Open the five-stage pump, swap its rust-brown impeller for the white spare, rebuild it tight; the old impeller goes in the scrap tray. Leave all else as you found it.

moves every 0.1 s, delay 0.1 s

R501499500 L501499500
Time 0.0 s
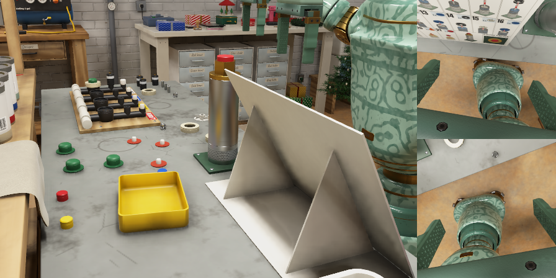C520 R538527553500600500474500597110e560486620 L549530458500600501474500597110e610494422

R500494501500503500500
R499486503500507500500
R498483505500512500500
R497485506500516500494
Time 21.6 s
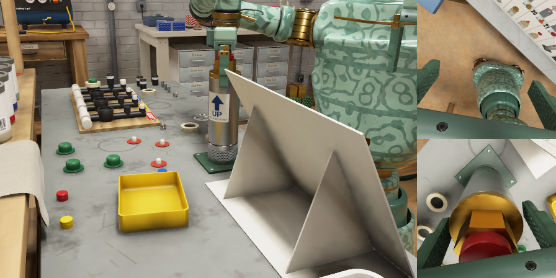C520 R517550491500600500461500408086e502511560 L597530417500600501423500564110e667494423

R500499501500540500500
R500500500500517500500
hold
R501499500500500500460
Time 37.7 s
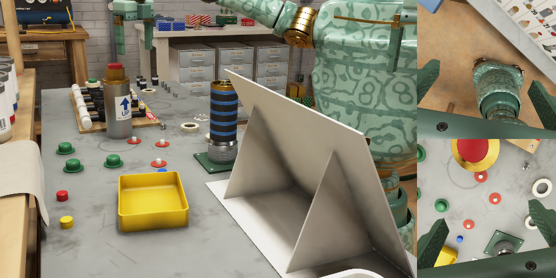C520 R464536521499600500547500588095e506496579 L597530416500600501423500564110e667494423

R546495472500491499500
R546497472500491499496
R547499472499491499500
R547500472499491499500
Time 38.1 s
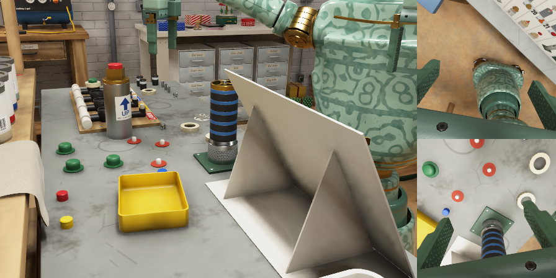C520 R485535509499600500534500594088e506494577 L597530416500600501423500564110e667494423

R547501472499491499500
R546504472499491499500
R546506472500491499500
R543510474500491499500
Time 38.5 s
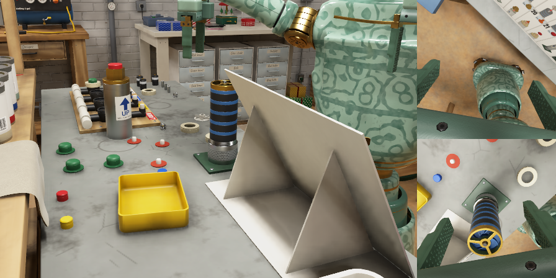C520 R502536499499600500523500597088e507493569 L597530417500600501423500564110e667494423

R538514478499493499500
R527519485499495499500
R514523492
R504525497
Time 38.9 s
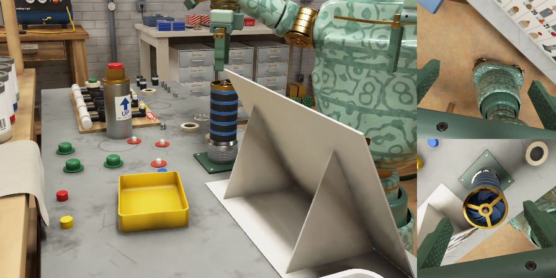C520 R516545491499600500514500599088e506496562 L597530417500600501423500564110e667494423

R501525500
R501520501
R501513501
R500506500
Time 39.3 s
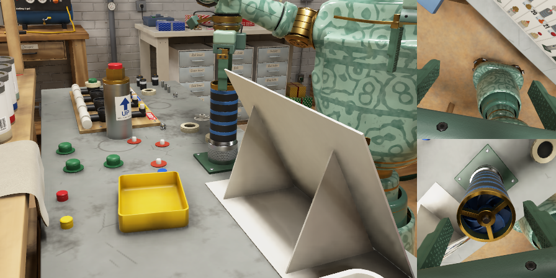C520 R516554491500600500514500599088e504500562 L597530417500600501423500564110e667494423

R500502500
hold
R501499501500500500460
R501499501500500500460
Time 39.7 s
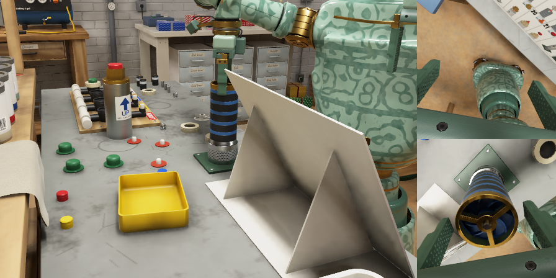C520 R516554491500600500514500599088e504501562 L597530417500600501423500564110e667494423

R501499501500500500460
R501499501500500500490
R501499501500500500490
R501499501500500500490
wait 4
R500494500
R500488500500503500500
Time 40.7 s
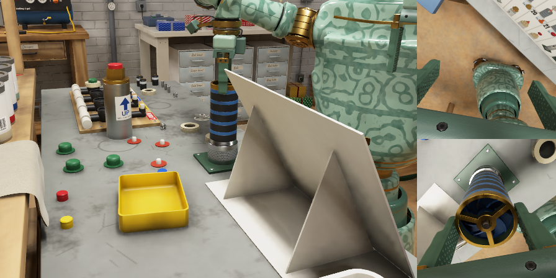C520 R516554491500600500514500599067e504501562 L597530416500600501423500564110e667494423

R500487500500523500500
R501489500499543501500
R501492501499552501500
R500496501500554500500
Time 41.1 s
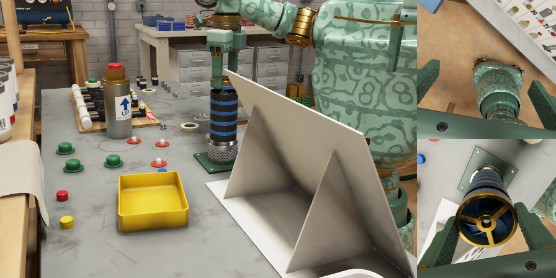C520 R516551491500600500563500577067e504500562 L597530417500600501423500564110e667493423

R500498500500554499500
R501498500500546500500
R501498501500508500500
R501498501500467500500
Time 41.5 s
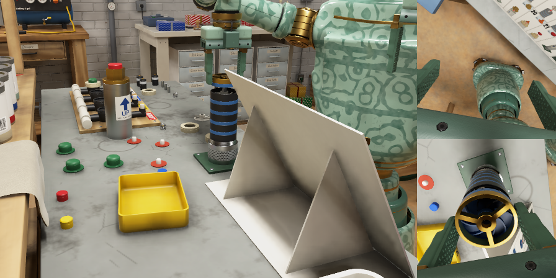C520 R516550491500600500590500543067e504502562 L597530417500600501423500564110e667494423

R500498501500449500500
R500497500500446500500
R501496500500447500500
R501496501500450501500
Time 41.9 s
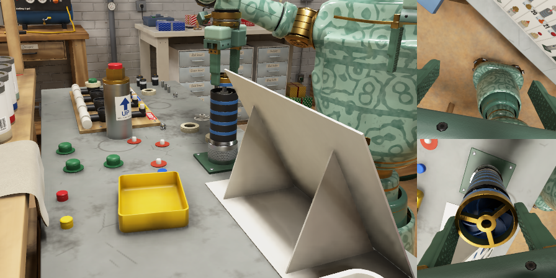C520 R516549491500600500531500595067e505499562 L597530416500600501423500564110e667494423

R501495501500469500500
R500493500
R500495500500499500500
hold
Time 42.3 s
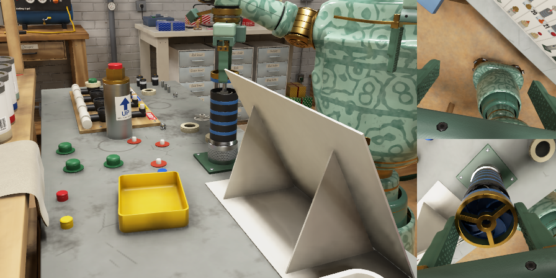C520 R516547491500600500514500599067e505498562 L597530416500600501423500564110e667494423

hold
R499488502
R497477504
R493475510
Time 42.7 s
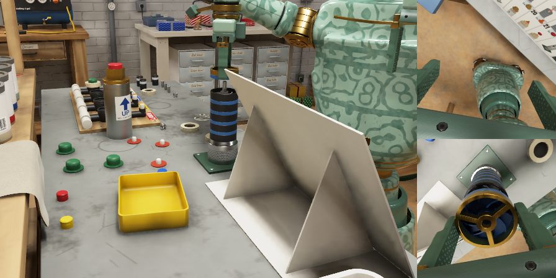C520 R516543491500600500514500599067e506495563 L597530416500600501423500564110e667494423

R488481517
R482494524
R478507529
R476520531
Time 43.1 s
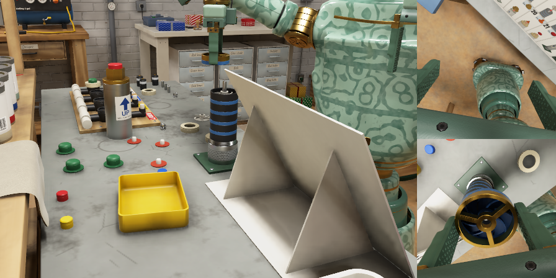C520 R508540501500600500514500599067e505496573 L597530416500600501423500564110e667494423

R477532531
R480540527
R483544523
R487547519e498520517
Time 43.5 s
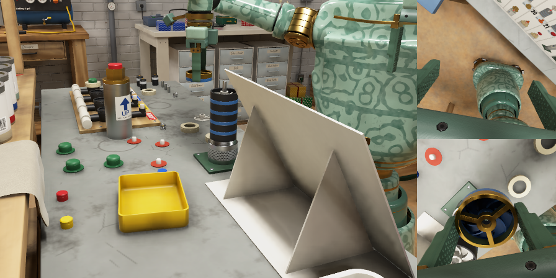C520 R498557513500600500514500599067e503506585 L597530417500600501423500564110e667494423

R490550515
R493551511
R495551508
R497550506
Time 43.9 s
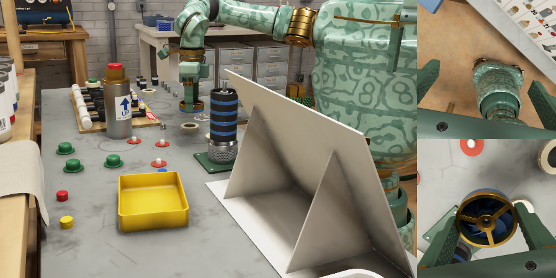C520 R494583518500600500514500599067e502515589 L597530417500600501423500564110e667494423

R499548504
R500540501
R501530500
R501520500
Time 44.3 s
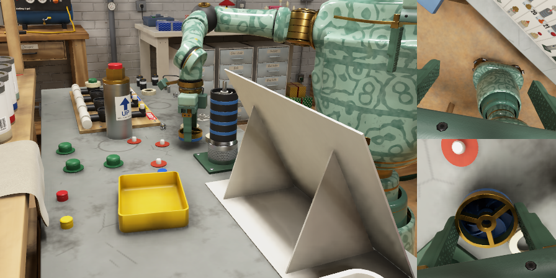C520 R494600518500600500514500599067e501522587 L597530416500600501423500564110e667494423

R500511500
R500504500500499500500
hold
hold
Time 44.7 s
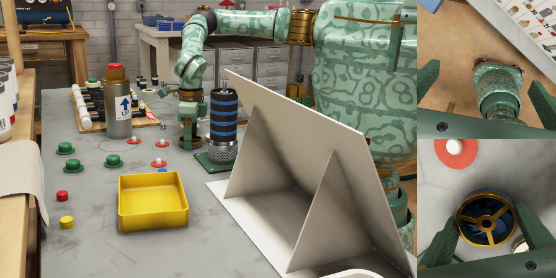C520 R494602518500600500513500599067e501523586 L597530417500600501423500564110e667494423

R500499500
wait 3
R501500500500500500519
hold
hold
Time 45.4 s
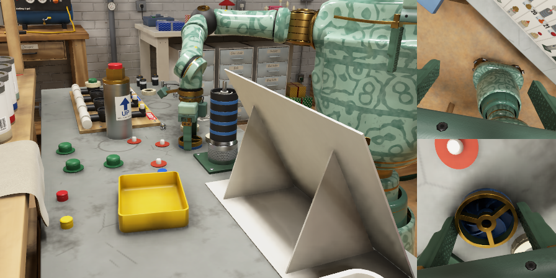C520 R494602518500600500513500599086e501523586 L597530417500600501423500564110e667494423

R500499501
R500498501
R500490501
R501479500
R501465500
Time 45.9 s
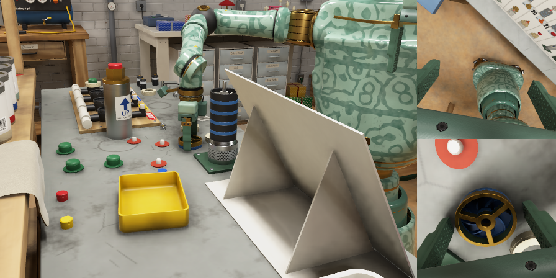C520 R494597518500600500513500599086e501521587 L597530417500600501423500564110e667494423

R501453499
R502447497
R504446496
R505446494
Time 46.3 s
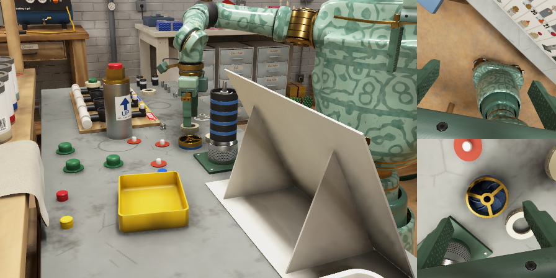C520 R494578518500600500513500599086e502514589 L597530417500600501423500564110e667494423

R507447491
R510449487
R513451483e504471482
R518456477e504473477
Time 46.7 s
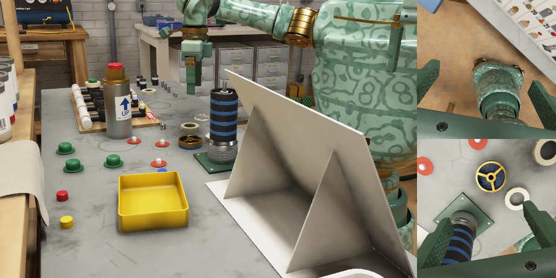C520 R498555513500600500513500599086e504504584 L597530417500600501423500564110e667494423

R522463472e504477471
R525476469
R526489468
R524504471
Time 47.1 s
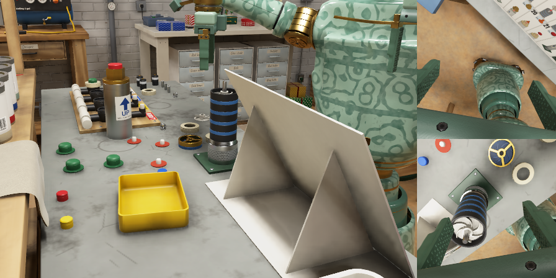C520 R508541501500600500513500599086e505496570 L597530417500600501423500564110e667494423

R521516475
R514525483499500500500
R506530492
R502530498
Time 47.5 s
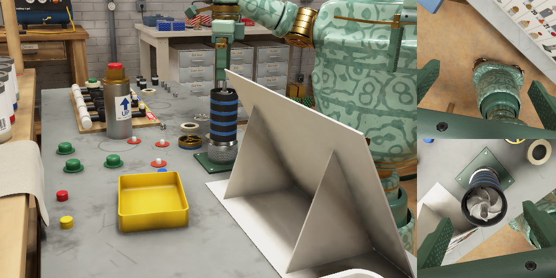C520 R516551491500600501513499599086e505500562 L597530416500600501423500564110e667494423

R501527501
R501519501
R500511501
R500505501
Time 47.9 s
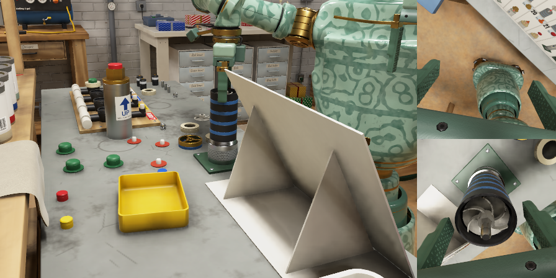C520 R516560491500600500513500599086e503504562 L597530416500600501423500564110e667494423

hold
hold
R501499500500500500460
R501499500500500500460
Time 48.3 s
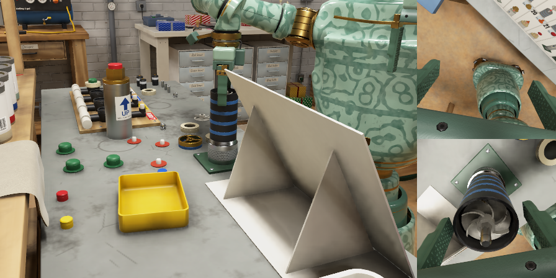C520 R516561491500600500513500599078e503505562 L597530417500600501423500564110e667494423

R500499501500500500460
R500499501500500500490
R500499501500500500490
R500499501500500500490
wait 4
R500491501
R500482501
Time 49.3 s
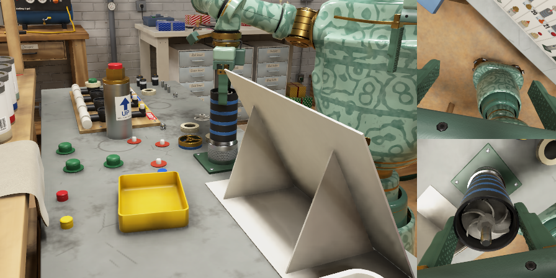C520 R516561491500600500513500599067e503505562 L597530416500600501423500564110e667494423

R500473500
R500467500
R500467500
R500475500
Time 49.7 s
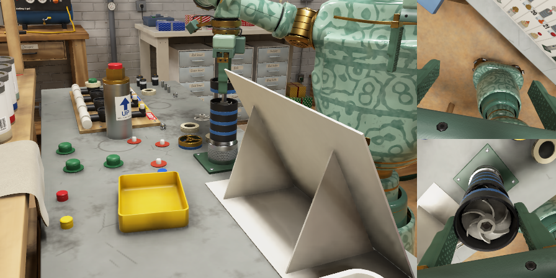C520 R516551491501600501513499599067e504500562 L597530416500600501423500564110e667493423

R500480500
hold
hold
hold
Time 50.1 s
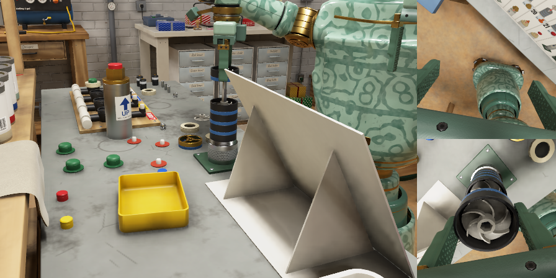C520 R516547491500600500513500599067e505498562 L597530416500600501423500564110e667494423

hold
hold
R499490501
R496482502
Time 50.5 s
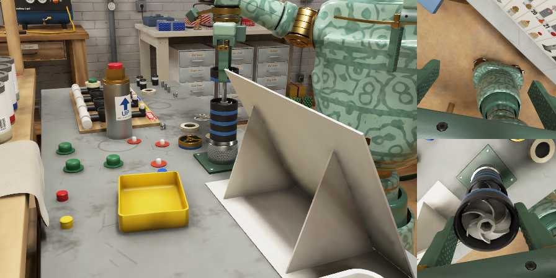C520 R516546491500600500513500599067e505497562 L597530417500600501423500564110e667494423

R489482503500498500500
R480489504500497500500
R469500506500496501500
R461510508500495501500
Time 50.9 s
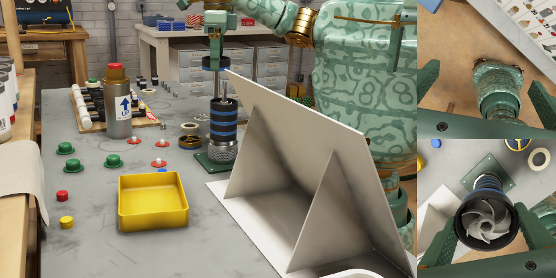C520 R505542493500600500508500600067e506496564 L597530416500600501423500564110e667494423

R458518509500494500500
R458524509500494500500
R459528508500494501500
R461531508500494501500
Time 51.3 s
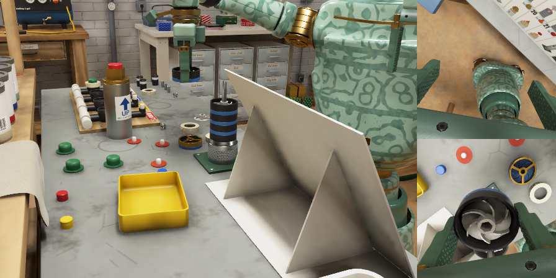C520 R488552495501600500500500600067e504501566 L597530417500600501423500564110e667494423

R463534508500495501500
R466536507500495501500
R469539507500496501500
R471541506500496501500
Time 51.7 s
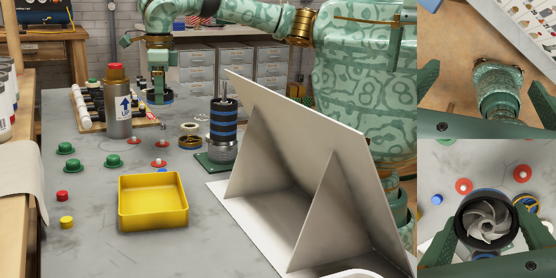C520 R473568498501600500492500600067e501510565 L597530417500600501423500564110e667494423

R475543505500496501500
R480545504500497501500
R487546503
R493544501499499500500
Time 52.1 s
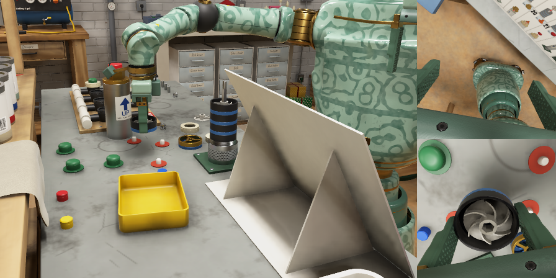C520 R463588500500600501488499599067e501520561 L597530417500600501423500564110e667494423

R498536500
R500527500
R501518500
R502511500
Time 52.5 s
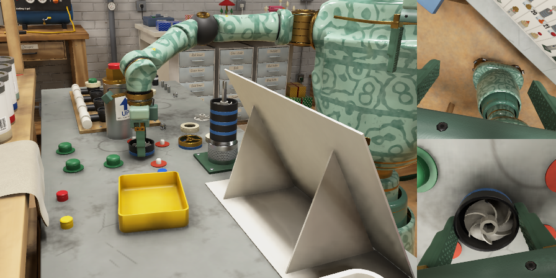C520 R462601500500600500487500599067e501527559 L597530417500600501423500564110e667494423

R501504500
hold
hold
R500500500
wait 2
